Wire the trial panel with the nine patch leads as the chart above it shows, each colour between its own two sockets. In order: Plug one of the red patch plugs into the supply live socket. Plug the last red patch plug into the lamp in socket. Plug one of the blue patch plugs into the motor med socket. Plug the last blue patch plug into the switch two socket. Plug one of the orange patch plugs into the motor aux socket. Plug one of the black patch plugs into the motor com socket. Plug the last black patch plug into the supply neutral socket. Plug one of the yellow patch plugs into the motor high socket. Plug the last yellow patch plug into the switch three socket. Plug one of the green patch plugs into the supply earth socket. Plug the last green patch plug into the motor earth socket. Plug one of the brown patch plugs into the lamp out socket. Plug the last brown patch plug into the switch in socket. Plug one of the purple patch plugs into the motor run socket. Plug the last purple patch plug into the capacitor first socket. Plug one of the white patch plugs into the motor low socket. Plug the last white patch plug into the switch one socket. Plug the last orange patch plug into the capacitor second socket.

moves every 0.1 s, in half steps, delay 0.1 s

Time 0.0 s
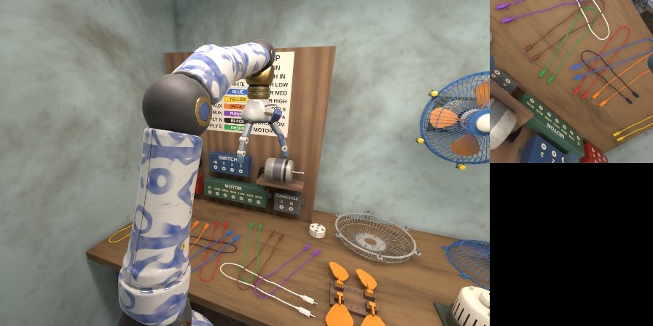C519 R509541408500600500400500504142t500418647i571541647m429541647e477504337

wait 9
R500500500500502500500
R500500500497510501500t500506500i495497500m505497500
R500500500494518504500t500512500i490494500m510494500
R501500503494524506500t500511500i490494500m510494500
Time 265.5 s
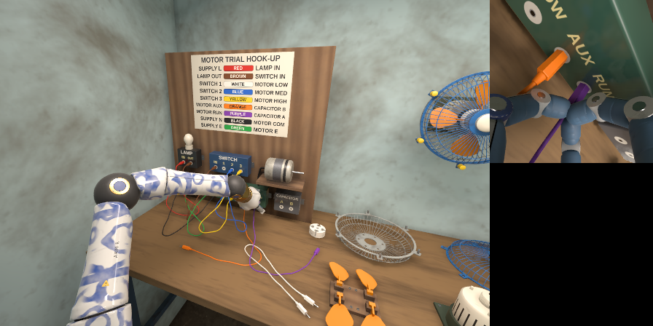C519 R513612459533565569592461493000t500490633i503503629m491505633e426557372

R498494495t500493501
R491496478t500495501m497501501
R484496459
R479490444e474472459
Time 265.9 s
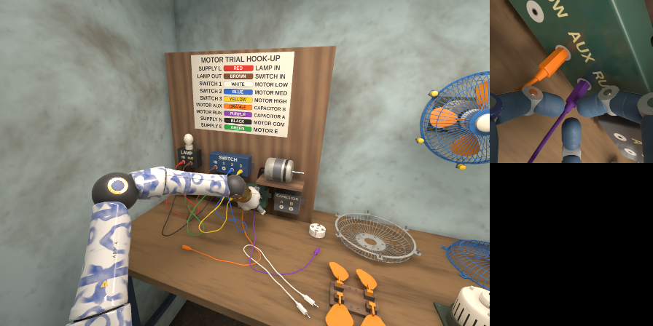C519 R513611457533565569592461493015t500484632i513507632m486508632e425555370

R475486437t500498500i503502500m498501500
R473478430500500500500
R473472430t500499500
R476472435m499501500
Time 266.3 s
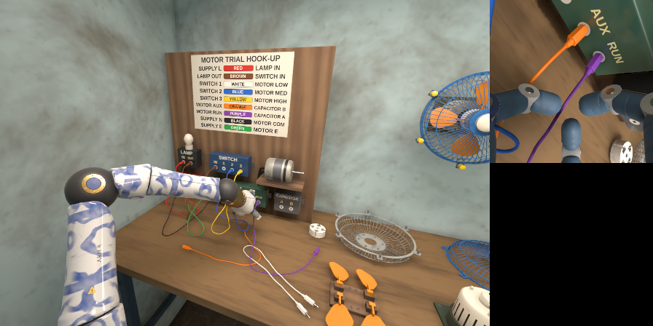C519 R507609444533564570592461493020t500481633i515508632m485509633e420548359

R479472444
R483472456
R486476466
R494486481
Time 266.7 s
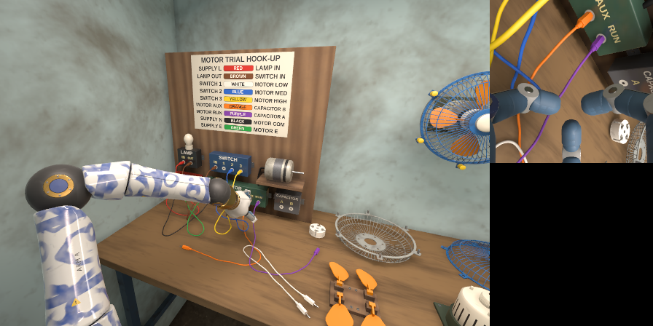C519 R503603433533564570592461493021t500481633i516509632m484509633e415543347

hold
hold
hold
hold
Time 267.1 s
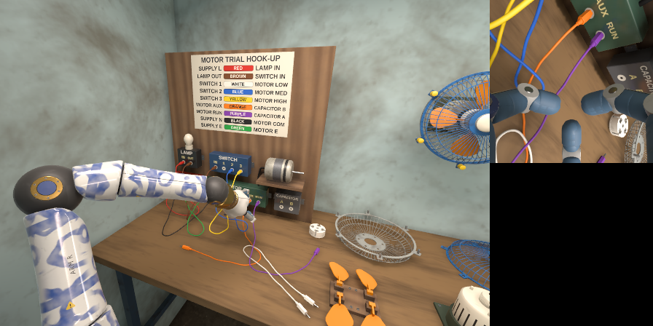C519 R502601429533564569592461493021t500481633i516509632m484509633e414543345

B500499500
B499491500
B499479500
B498469500
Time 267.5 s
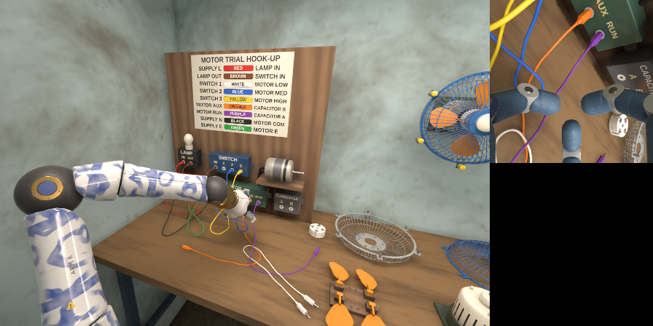C519 R502601429533565569592461493021t500481633i516509632m484509633e415543344

B498467500
B498475500
hold
hold
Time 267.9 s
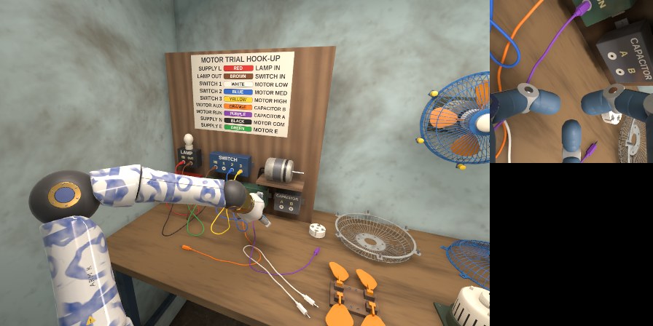C519 R515601423532565569592461493021t500481633i516509632m484509633e426543339

hold
hold
hold
hold
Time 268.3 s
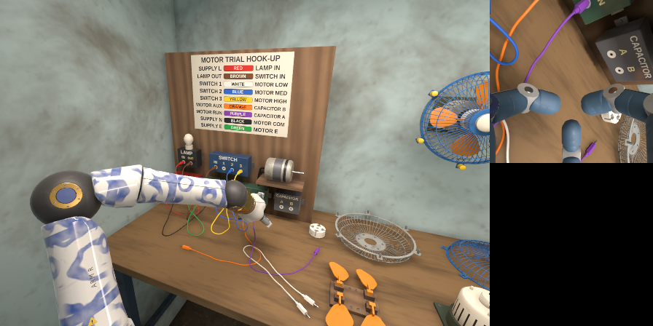C519 R515601423533565569592461493021t500481633i516509632m484509633e426543339

R518496489497506501500
R539494479492512504500
R554496472490514505500
R564498467489518507500e525510538
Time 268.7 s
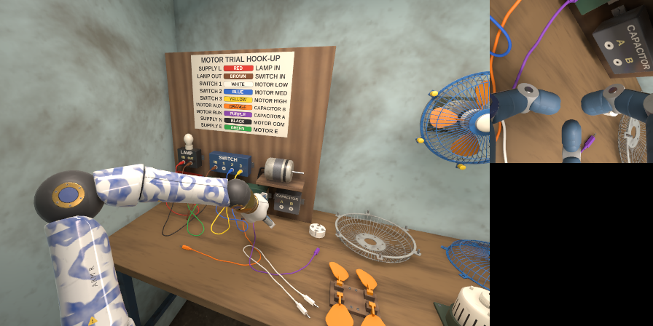C519 R519601421535567566592462490021t500481633i516509632m484509633e427543341

R574500462489520509500e531514546
R581508460487522508500
R588518458486524510500
R586528460486524510500
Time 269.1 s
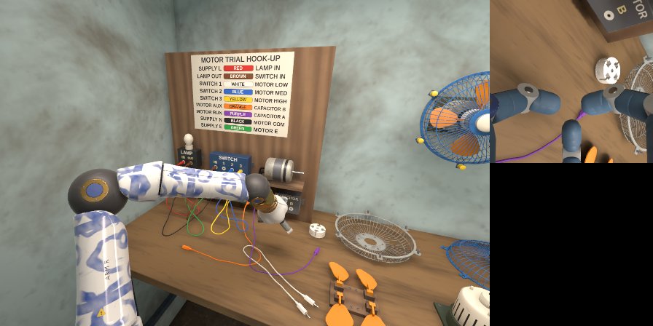C519 R534601413539574555592466480021t500481633i516509632m484509633e435545349

R579538466489522509500
R568544475491518508500
R556546483494512506500
R543546491494508504500
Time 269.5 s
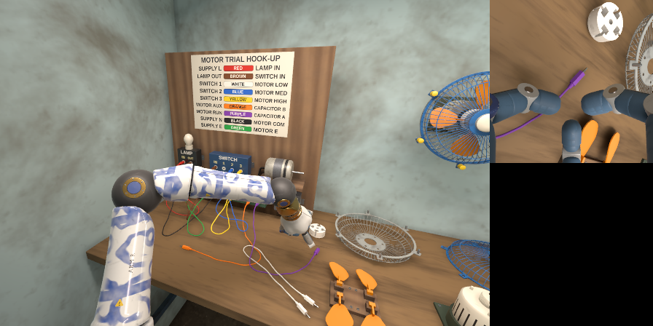C519 R551609405541581542590471469021t500481633i516509632m484509633e448550359

R528544499497506501500e524524529
R517538506
R509522503
R504506499
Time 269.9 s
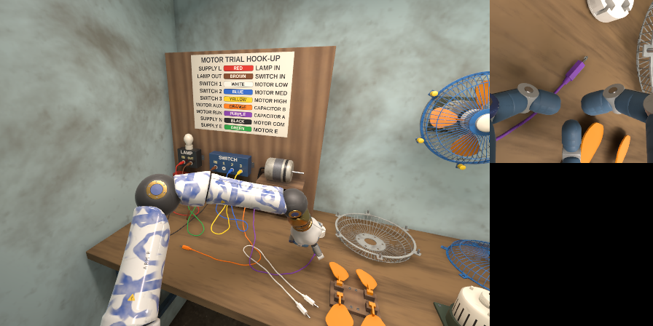C519 R558618405541583538590472466021t500481633i516509632m484509633e454554365

R498500499500500500500
hold
R501500503
R506506508500496500500
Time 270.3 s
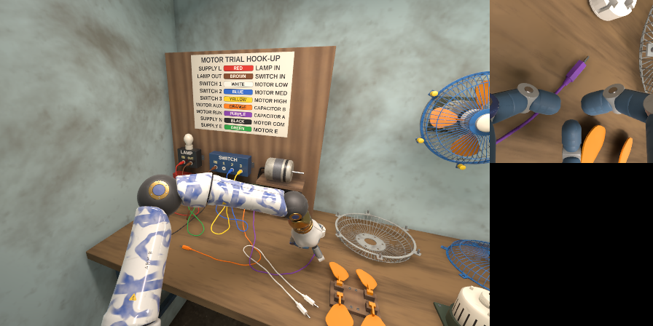C519 R559620405541583538589472465021t500481633i516509632m484509633e455555366

R512516515500494500500
R517524518500492500500
R519530519500490500500
R517530518
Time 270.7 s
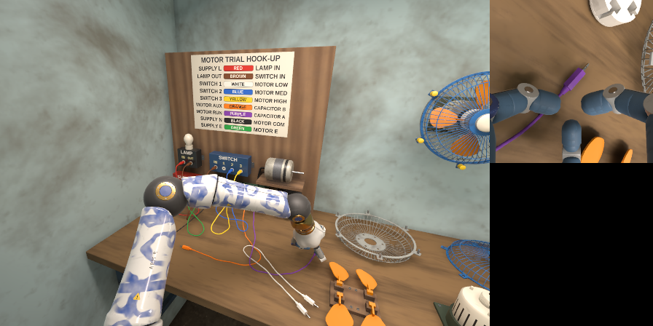C519 R561623408540583539591472469021t500481633i516509632m484509633e458556367

R512528515503496499500
R507526511
R504522506500498500500
R504516501
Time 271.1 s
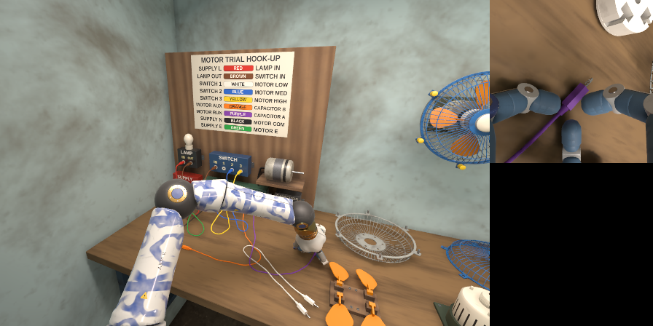C519 R564629411538582541592471472021t500481633i516509632m484509633e462559369

R502510501
R502510501
Rt500505501i496498500m504497500
hold
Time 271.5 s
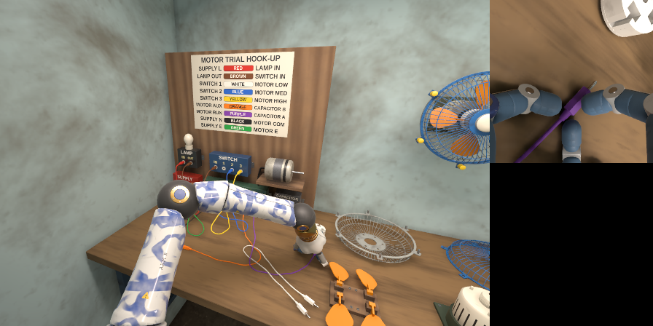C519 R564630411537583542592472472021t500482632i516509632m484510633e463560370

Rm504497500
Rt500504501i496498500m504497500
Rt500504500i496498500m504497500
Rt500504500i496498500m504497500
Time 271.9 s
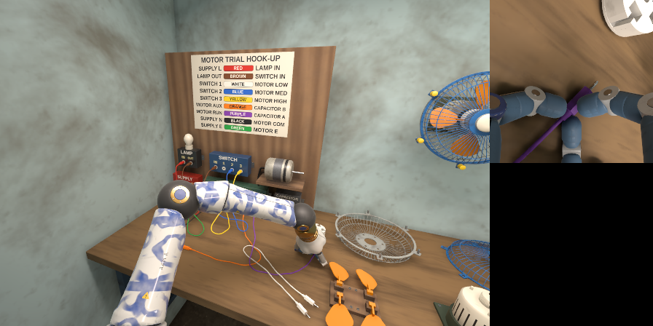C519 R564631411537583542592472473011t500487632i512507632m488507633e463560370

Rt500499500i499500500m501499499
Rt500502498i497498498m503498497
Rt500503497i495498497m505497496
hold
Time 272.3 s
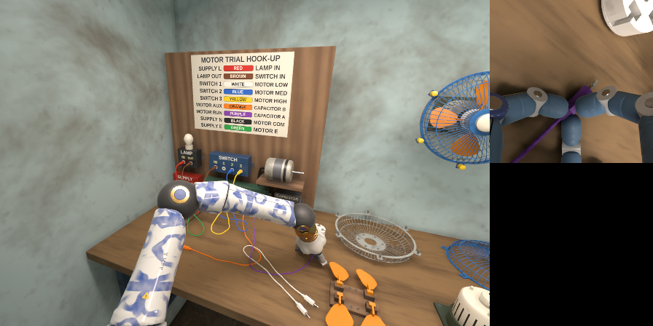C519 R564631411538583542592472473008t500488632i511506632m490506633e463560370

Rm505497496
R502502501m506497495
R502498501
R502492501t500504497i499499500m506496495
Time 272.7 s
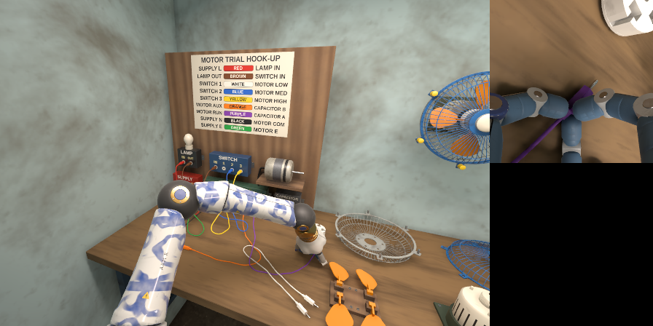C519 R564631411538583541592472473007t500488632i509505630m490506633e463560370

R500484500t500504498i500500501m505496496
R498476499t500503499i501500502m503497498
R500468500t500502499i499499500m503498498
R500460500i498499499
